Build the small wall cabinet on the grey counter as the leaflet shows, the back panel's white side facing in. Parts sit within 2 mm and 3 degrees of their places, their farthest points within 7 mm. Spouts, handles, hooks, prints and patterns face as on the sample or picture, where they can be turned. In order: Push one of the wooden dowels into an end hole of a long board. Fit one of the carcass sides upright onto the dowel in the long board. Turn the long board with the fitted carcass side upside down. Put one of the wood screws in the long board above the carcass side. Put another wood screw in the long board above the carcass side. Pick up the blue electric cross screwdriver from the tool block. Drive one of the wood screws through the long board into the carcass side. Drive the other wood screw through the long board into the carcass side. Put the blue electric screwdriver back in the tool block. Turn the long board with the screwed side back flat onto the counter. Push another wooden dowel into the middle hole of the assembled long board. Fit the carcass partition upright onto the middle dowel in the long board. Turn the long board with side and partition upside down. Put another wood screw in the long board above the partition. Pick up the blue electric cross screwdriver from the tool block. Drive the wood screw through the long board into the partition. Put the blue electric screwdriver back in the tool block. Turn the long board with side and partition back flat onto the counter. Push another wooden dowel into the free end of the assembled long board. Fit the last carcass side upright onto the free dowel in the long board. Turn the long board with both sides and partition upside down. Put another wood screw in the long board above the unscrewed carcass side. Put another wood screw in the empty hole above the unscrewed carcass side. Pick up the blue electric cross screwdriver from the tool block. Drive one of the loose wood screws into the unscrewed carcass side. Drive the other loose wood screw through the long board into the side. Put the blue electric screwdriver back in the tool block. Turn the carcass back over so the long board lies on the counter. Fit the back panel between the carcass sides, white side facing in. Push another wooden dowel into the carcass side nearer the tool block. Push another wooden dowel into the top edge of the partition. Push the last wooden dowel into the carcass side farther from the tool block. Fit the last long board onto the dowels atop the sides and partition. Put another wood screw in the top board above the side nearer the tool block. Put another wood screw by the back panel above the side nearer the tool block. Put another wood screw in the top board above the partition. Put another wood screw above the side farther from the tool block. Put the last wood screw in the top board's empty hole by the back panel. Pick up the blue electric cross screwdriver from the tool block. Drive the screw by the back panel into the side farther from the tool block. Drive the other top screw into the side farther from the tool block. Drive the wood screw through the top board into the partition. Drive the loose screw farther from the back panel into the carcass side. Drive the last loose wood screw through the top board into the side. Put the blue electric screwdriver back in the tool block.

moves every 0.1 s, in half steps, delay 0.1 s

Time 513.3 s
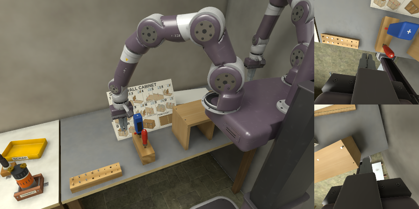C535 R632635506500600500599500517000e635514479 L461652423499600500592501539006e497539408

L590440556
L596460560
L601478565
L606492568501502498500
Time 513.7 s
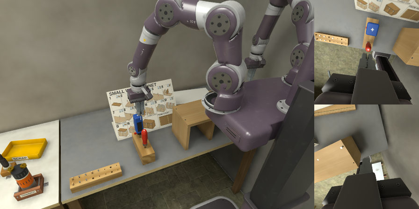C535 R632635506500600500599500517000e635514479 L480641436499600499592501539006e512526414

L608498570
L610498569
L608500568
L608500568
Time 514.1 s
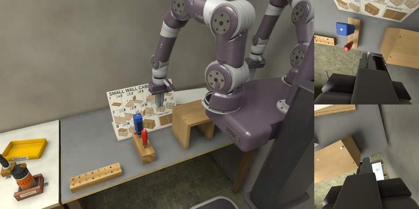C535 R632635506500600500599500517000e635514479 L504640450499600499593502538006e524522422

L608502570
L608504570
L606508570
L606512570
